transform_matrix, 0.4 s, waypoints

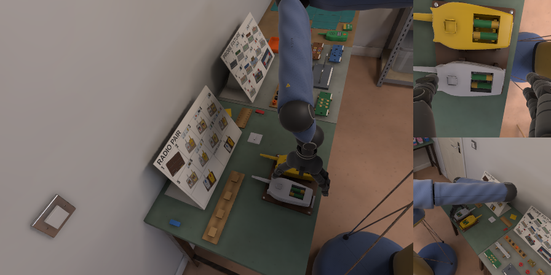R 448 -126 97, -2 1 -100, -99 17 2, 152, tips 0 -91 177, 15 90 178, -15 90 178. Base. Camera 541 371 979, 26 -57 -78, -96 -24 -15
matrix: -0.169 -0.985 -0.021 0.448 -0.986 0.169 0.006 -0.126 -0.003 0.022 -1.000 0.097; gripper: 0.152; thumb: 0.000 -0.091 0.177; index: 0.015 0.090 0.178; middle: -0.015 0.090 0.178
base: 0.000 0.000 0.000

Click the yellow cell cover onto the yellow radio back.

matrix: -0.152 -0.988 -0.016 0.467 -0.988 0.152 0.000 -0.159 0.003 0.016 -1.000 0.096; gripper: 0.132; thumb: 0.000 -0.078 0.177; index: 0.015 0.075 0.178; middle: -0.015 0.076 0.178
